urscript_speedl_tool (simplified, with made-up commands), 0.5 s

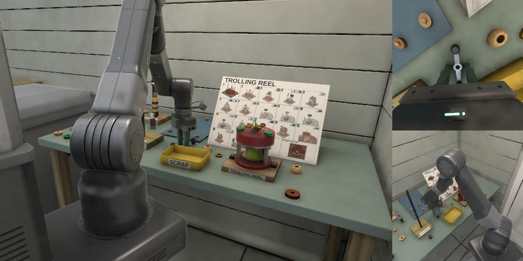R -43 404 984, 0 100 0, 58 0 -81, 35. Base. Camera 417, 1 33 94, 100 -2 0

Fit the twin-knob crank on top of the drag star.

speedl(in_tool([0.000, 0.001, 0.000, 0.00, 0.00, 0.00]), a=5)
rq_move(255)
set_base([0.000, 0.000, 0.000])
